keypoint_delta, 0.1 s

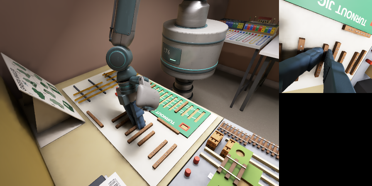R -7 426 374, 24 92 -31, 63 -39 -68, 8. Base. Camera 1126, -1 60 80, 100 2 0

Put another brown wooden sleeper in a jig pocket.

R500492500503498497497501503 B500500500
